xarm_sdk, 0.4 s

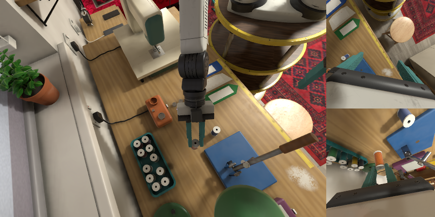R 833 -206 144, 66 24 -71, -35 94 0, 27. L 606 99 272, 0 0 -100, 0 100 0, 110. Camera 948 -224 686, -35 -22 -91, -32 94 -11
right.set_servo_cartesian([832.6, -206.0, 143.8, 179.9, 44.9, -159.9])
right.set_gripper_position(209)
left.set_servo_cartesian([605.9, 98.8, 272.5, 179.9, -0.1, 180.0])
left.set_gripper_position(850)

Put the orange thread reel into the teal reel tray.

right.set_servo_cartesian([895.3, -278.9, 142.5, 180.0, 45.3, -159.8])
right.set_gripper_position(172)
left.set_servo_cartesian([606.0, 98.9, 272.5, 179.9, -0.1, 180.0])
